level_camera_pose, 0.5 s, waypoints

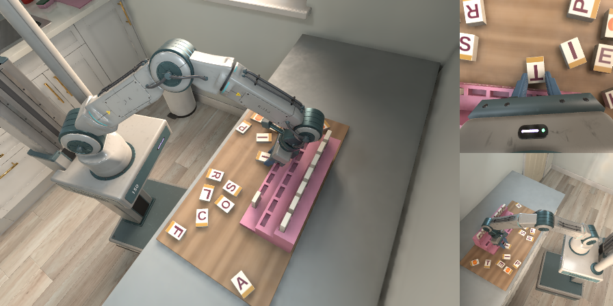R 57 689 431, -40 90 17, 38 0 92, 35. Base. Camera 718, -9 83 55, 99 11 0
R514672358460590517538500592035 B500500500

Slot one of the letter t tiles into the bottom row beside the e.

R513658356479597509542501591026
